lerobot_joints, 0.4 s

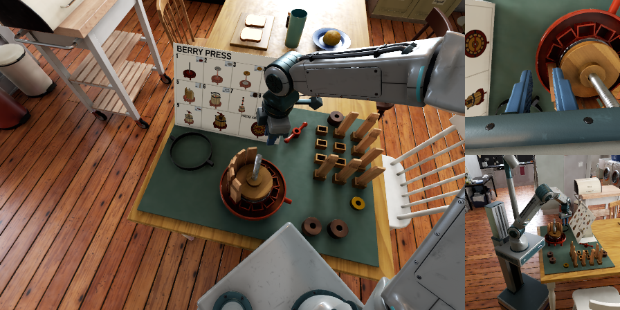R joints -19 37 60 109 -38 57 -52, 269 422 224, -1 0 -100, -53 -85 0, 24. Torso joints 520. Base. Head 52 61. Camera -37 202 764, 30 38 -87, 79 -61 0
{"j1.pos": -18.9, "j2.pos": 37.3, "j3.pos": 60.0, "j4.pos": 108.6, "j5.pos": -38.1, "j6.pos": 57.2, "j7.pos": -51.8, "grip.pos": 21, "t1.pos": 520.4, "forward.pos": 0.0, "left.pos": 0.0, "turn_left.pos": 0.0, "pan.pos": 52.2, "tilt.pos": 60.9}

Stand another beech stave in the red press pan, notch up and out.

{"j1.pos": -11.5, "j2.pos": 40.9, "j3.pos": 57.6, "j4.pos": 101.5, "j5.pos": -38.9, "j6.pos": 60.4, "j7.pos": -58.6, "grip.pos": 21, "t1.pos": 520.6, "forward.pos": 0.1, "left.pos": 0.0, "turn_left.pos": 0.0, "pan.pos": 52.2, "tilt.pos": 60.8}
